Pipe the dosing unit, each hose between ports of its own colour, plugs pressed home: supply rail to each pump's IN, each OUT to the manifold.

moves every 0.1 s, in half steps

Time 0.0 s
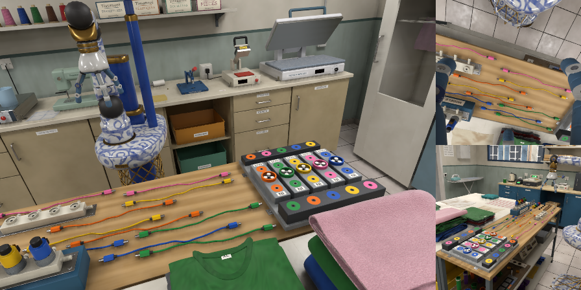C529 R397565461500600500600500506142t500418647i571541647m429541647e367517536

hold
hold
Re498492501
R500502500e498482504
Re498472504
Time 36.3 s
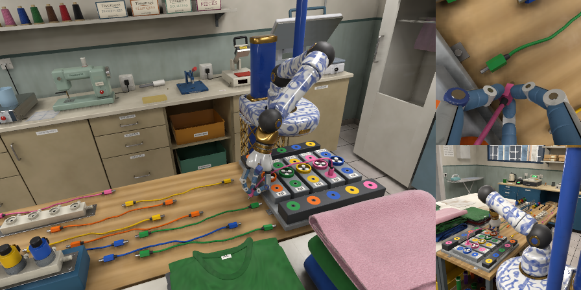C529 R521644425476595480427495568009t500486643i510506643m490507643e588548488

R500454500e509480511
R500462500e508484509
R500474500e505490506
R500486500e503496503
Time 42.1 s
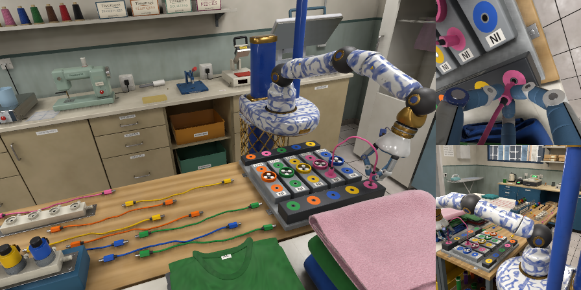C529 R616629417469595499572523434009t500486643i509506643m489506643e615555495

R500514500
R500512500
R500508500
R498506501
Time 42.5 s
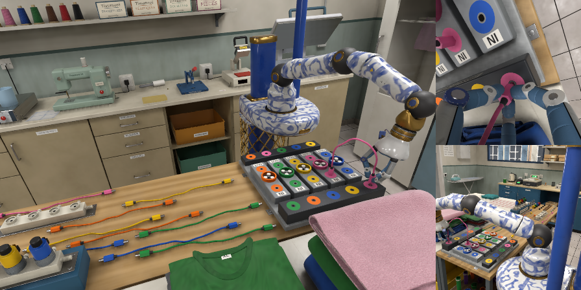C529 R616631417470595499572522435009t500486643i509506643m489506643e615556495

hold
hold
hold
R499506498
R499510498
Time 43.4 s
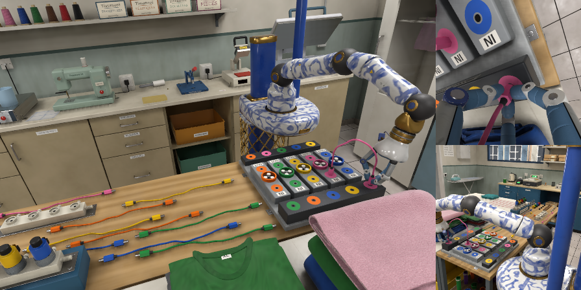C529 R616633417470595499572522435009t500485643i509505642m489505642e616557495

R497530500t500528481i468482469m533481469
R497534500
R496534498
R494536500503500500500i469483471m533482471
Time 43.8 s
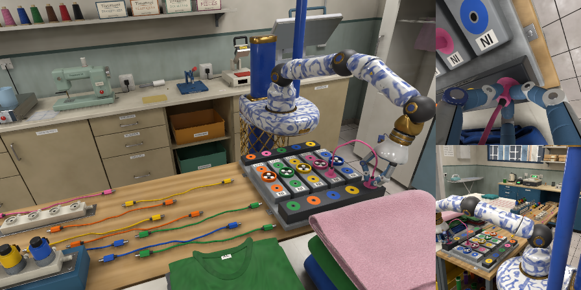C529 R616634417470595498572522435009t500484643i509504642m489505642e616558495

R496528501
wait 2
R496524501
R496520501
R496512501
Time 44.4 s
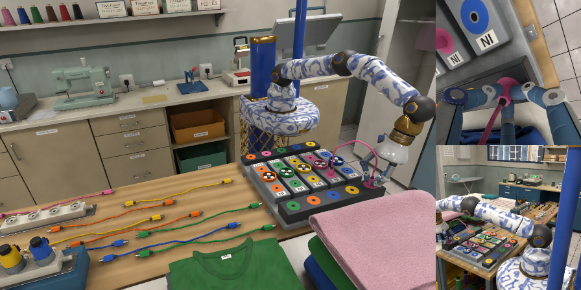C529 R616634417470595499573522435009t500484643i509505642m489505642e616558494

R496504501
R496500501
R496498501
Ri468482469m533481470
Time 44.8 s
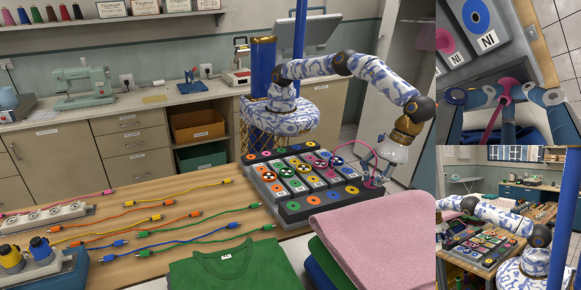C529 R616634417470595499573522435009t500485643i510505642m490506642e615557495

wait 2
Rt500515492i481489487m519489487
Rt500501500i499500500m501500500
Rt500499500i501500500m499500500
Rt500499500i501501500m499500500
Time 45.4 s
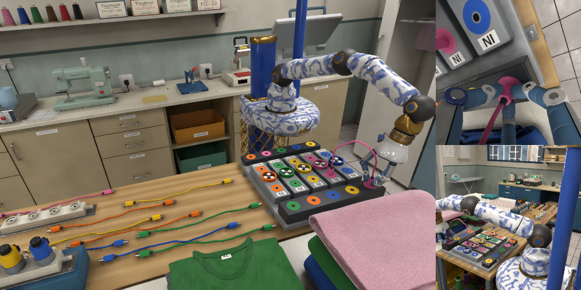C529 R616634417470595499572522435013t500483644i511506643m488507643e615557495

Rt500498499i501501499m499500499
Rt500498500i502501500m499500500
Rt500497500i503501500m498501500
R500500500t500499500i503501500
hold
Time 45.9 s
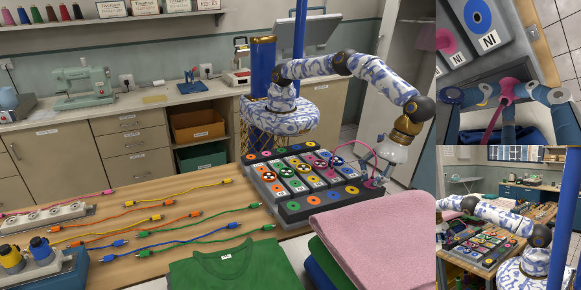C529 R616634417470595499572523435019t500480644i514508643m486508643e615557495

Rt500499500i504502501m496502501
R502494499t500496502i505504503m495503503
R504484499t500495502i506504503m494503503
R510472502499500498500t500496502m495503502
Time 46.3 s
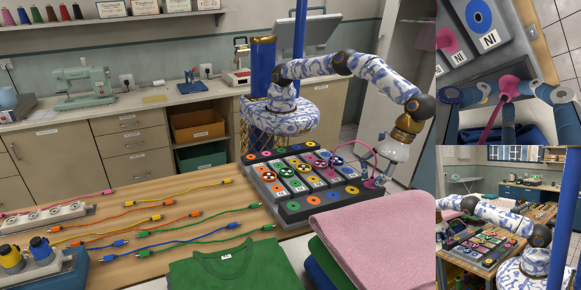C529 R616632417470595499572523435030t500476646i520511645m481511646e615557495

R515458505499500496500i503502501
R520450511501500489500t500498501i502501501
R527452519502500477500e493450519
R528454526502500469500e488436526
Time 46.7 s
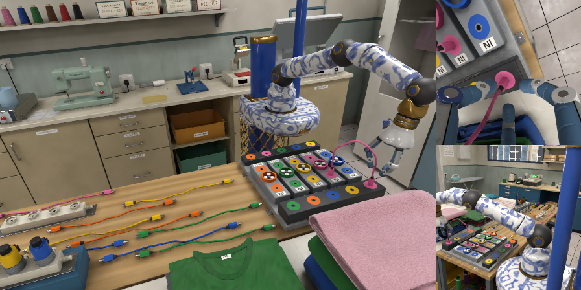C529 R621622420481598499575514435035t500474647i522513646m478513646e615550498

R528454529501500467500m499500500
R524444524501500470500
R519428518502500477500
R509412511502500487500
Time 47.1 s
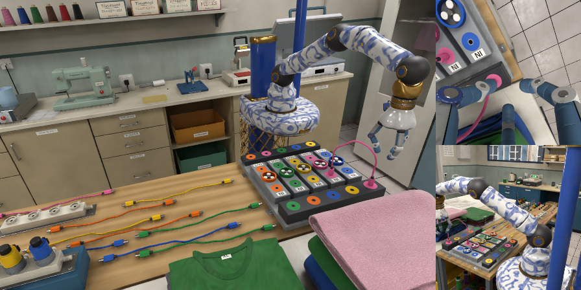C529 R626609424499600500576500435036t500474647i522513647m478513646e610537503

R503404503
R500412500
R500436500
R500464500
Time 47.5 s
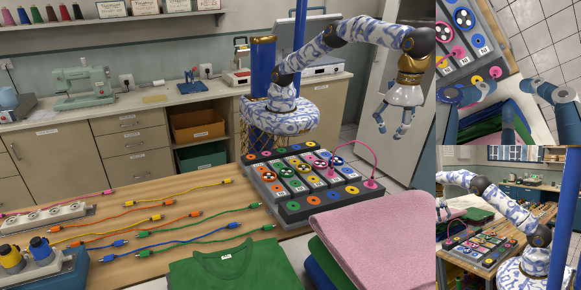C529 R627593425500600500576500435036t500474647i522513647m478513646e607534504

R500486500
hold
R500500500
hold
B500498500
B500493500
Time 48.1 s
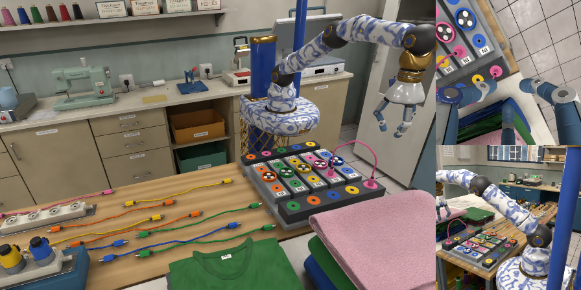C529 R627592425500600500576500435036t500474647i522513647m478513646e607534503

B501486500
B501479500
B501471500
B501464500
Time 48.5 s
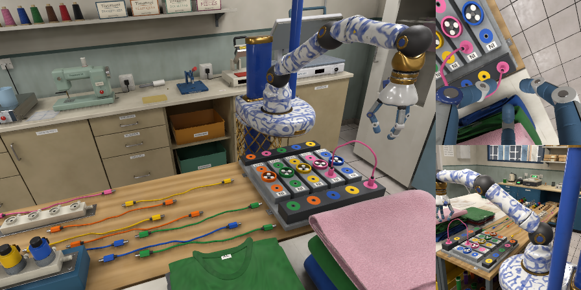C529 R619593422500600500576500435036t500474647i522513647m478513646e599534501

B502457500
B502452499
B502447499
B502443500
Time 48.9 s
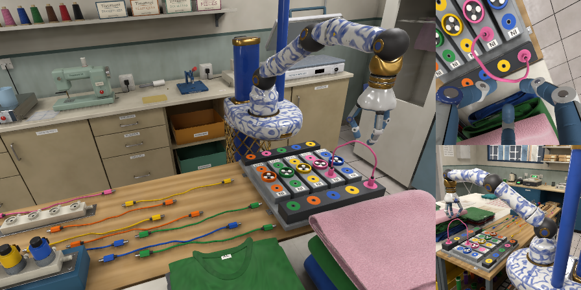C529 R600592415500600500576500435036t500474647i522513647m478513646e580534494

B502440500
B502436500
B502434499
B503433500
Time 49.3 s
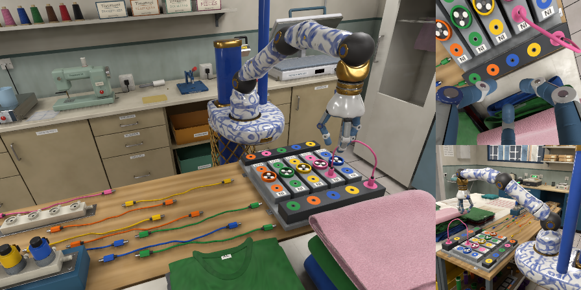C529 R575592407500600500576500435036t500474647i522513647m478513646e555534486

B503434500
B503434500
B502435499
B502437499
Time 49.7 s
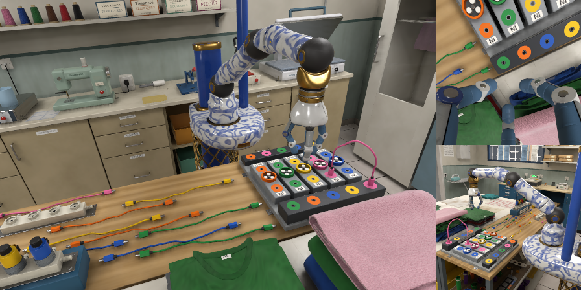C529 R549592398500600500576500435036t500474647i522513647m478513646e529534477

B502442500
B502446500
B502450500
B502456500
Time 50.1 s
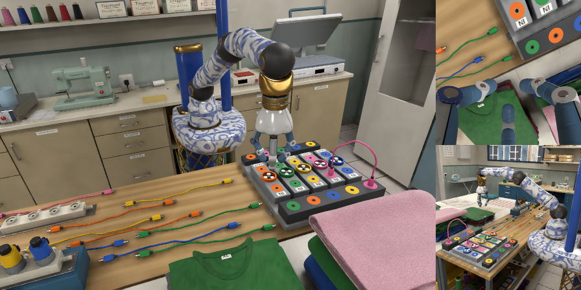C529 R526592390500600500576500435036t500474647i522513647m478513646e507534469

B502463500
B501469500
B501476500
B500483500
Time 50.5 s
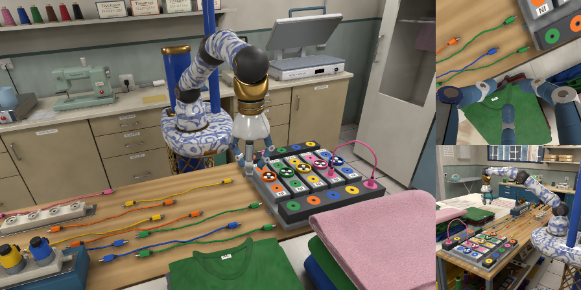C529 R513592386500600500576500435036t500474647i522513647m478513646e494534465

B500491500
hold
hold
hold
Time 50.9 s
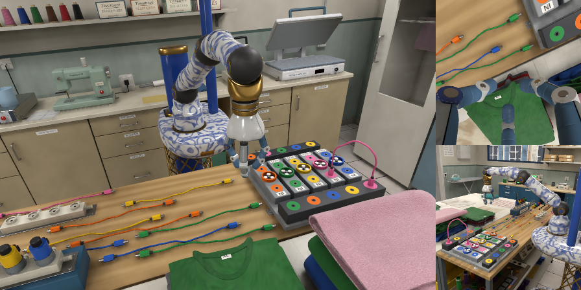C529 R512592385500600500576500435036t500474647i522513647m478513646e492534464

hold
hold
R485508505t500501500i499500500
R468516512500500497500t500508497i490495496m509495497
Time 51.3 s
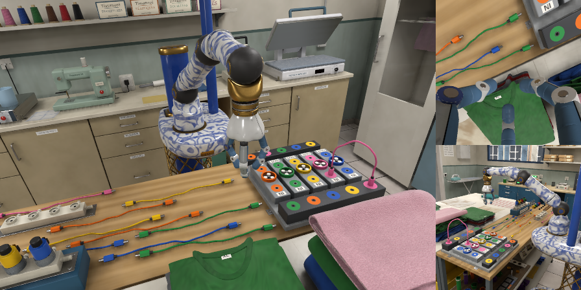C529 R511593386500600500576500435035t500474647i522513647m478513646e492533465

R443528520502502493500t500502500i498499500m501500500
R422538526503502492500t500505498i494496498m506497498
R409546529503502492500t500513495i485491493m515491493
R404550533502502493500t500502500i498499500m502499500
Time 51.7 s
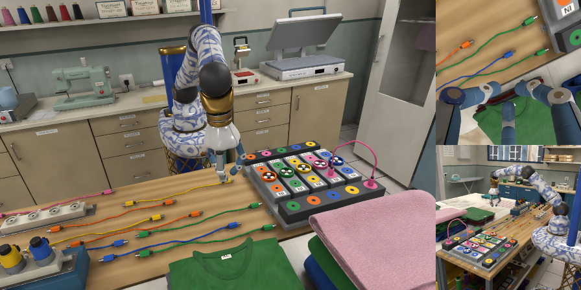C529 R496601390505600502575497434016t500483644i513508643m486508643e486525469

R404550533502502493500t500494503i507504503m494503503
R404548533503502492500
R404548533503502492500
R403550531503502492500
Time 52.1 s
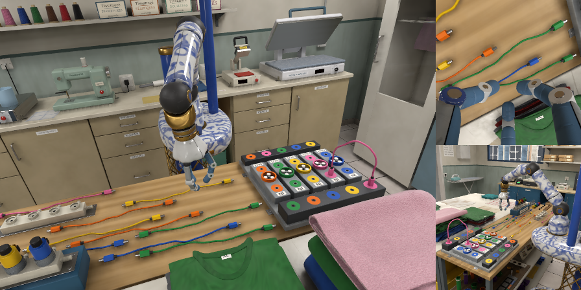C529 R476612397512599504574494433028t500477647i519511646m481511646e476520471

R406550532503502492500e462500490
R404550533503502492500
R404550533503504492500
R404550530503504492500
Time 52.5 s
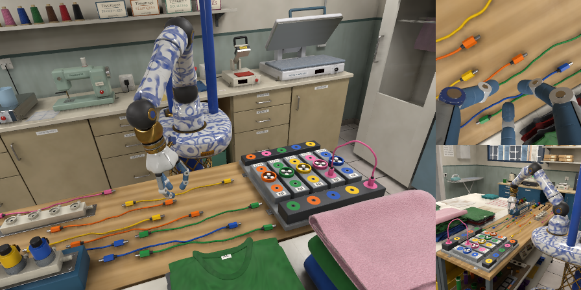C529 R457622404518598505572490431030t500477647i520511646m480511646e467521468

R413552528502502493500
R426554525503500495500
R449556518502500496500
R471558509
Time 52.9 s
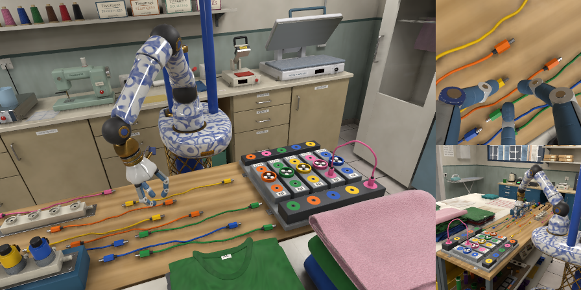C529 R441634409523597507571488431030t500477647i520511646m480511646e458525463

R488548505
R497532503
R500514500
hold
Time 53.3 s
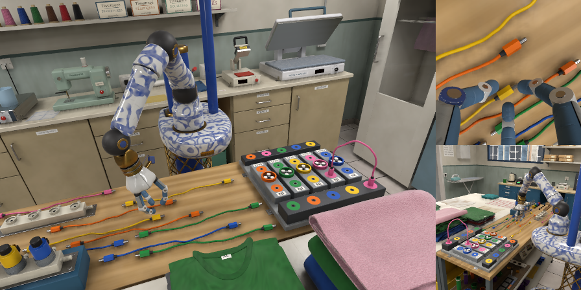C529 R440641409523597507571488431030t500477647i520511646m480511646e456529460

hold
R501500502
R500502500
R500506494
R499514490
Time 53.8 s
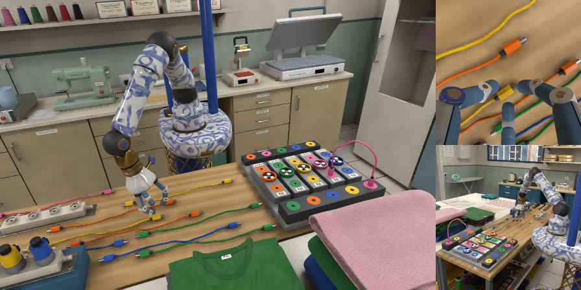C529 R440642409523597507571488431030t500477647i520511646m480511646e456529460

R498524486
R497530481
R497530484
R499524490
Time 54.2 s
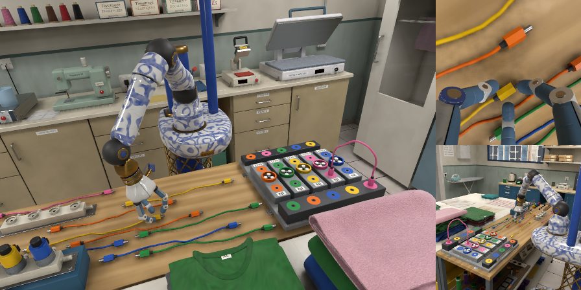C529 R439647406523597507571488431030t500477647i520511646m480511646e455534456

R500516497e506512492
R499510498t500503499i498499500m502499500
R497506500t500505500i496498500m504498500
Ri500499500
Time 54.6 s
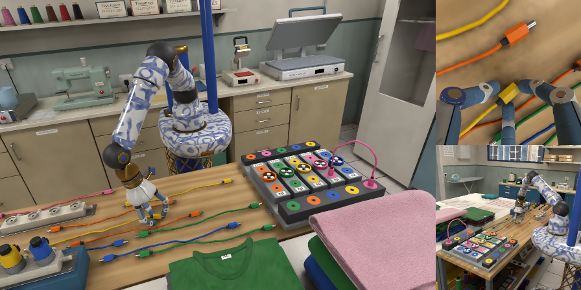C529 R439649405523597507571488431027t500480646i521512647m482510646e455536455

R497506500t500504501m504498501
R496506498t500504500m504498500
Rt500501499i497498499m501499499
R496506498
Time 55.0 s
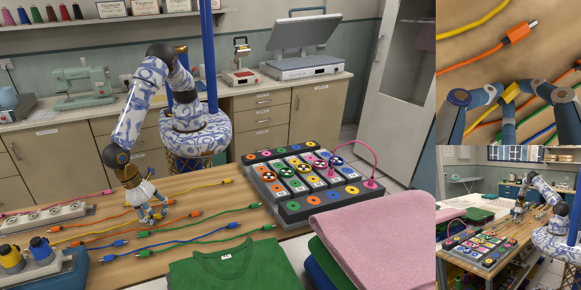C529 R439649405524597507571488430023t500484646i522513647m486509647e455536454

hold
hold
R497506500500500500500
R497506500500500497500
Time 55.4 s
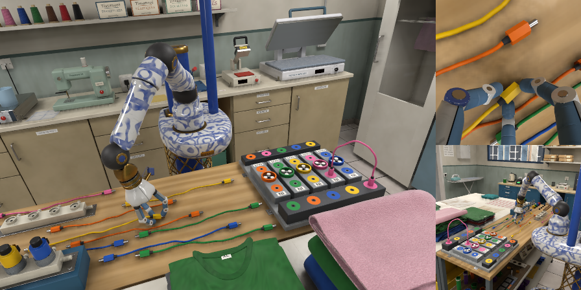C529 R439649405524597507571487431024t500483646i522513647m485509646e455536454

R496506498504500489500
R495506497506500479500
R493506498509500471500
R493506498510500465500
